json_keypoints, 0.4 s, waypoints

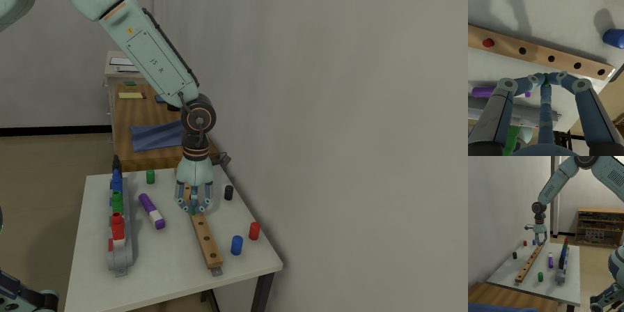R 519 -75 77, 1 0 -100, -24 -97 0, 6, tips 0 -11 146, 10 5 146, -10 6 146. Base. Camera 375 -611 519, 36 81 -46, 93 -35 11
{"arm": {"points": [518.1, -74.3, 196.6, 522.3, -62.0, 76.7, 516.1, -87.1, 76.7], "thumb": [0.0, -10.7, 145.8], "index": [9.5, 5.3, 146.4], "middle": [-9.7, 5.5, 145.7]}, "base": [0.0, 0.0, 0.000]}

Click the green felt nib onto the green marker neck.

{"arm": {"points": [383.2, -46.1, 276.9, 386.3, -36.3, 156.9, 381.4, -55.7, 156.9], "thumb": [0.0, 1.2, 139.5], "index": [-6.5, -4.1, 136.1], "middle": [5.2, -2.6, 136.8]}, "base": [-0.1, -0.1, 0.000]}
